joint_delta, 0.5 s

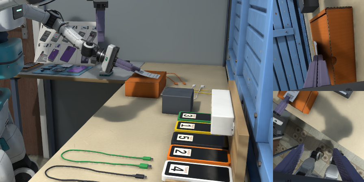R joints 105 44 -81 101 -66 89 62, 440 -113 309, 0 35 -94, 0 -94 -35, 80. L joints 64 56 -98 102 -25 -28 15, 625 194 95, 87 -36 -34, -32 13 -94, 0. Torso joints 375. Base. Camera 376 -1317 441, 15 95 -28, 99 -16 0

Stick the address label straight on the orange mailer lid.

L501500500500501500499513 B500500500
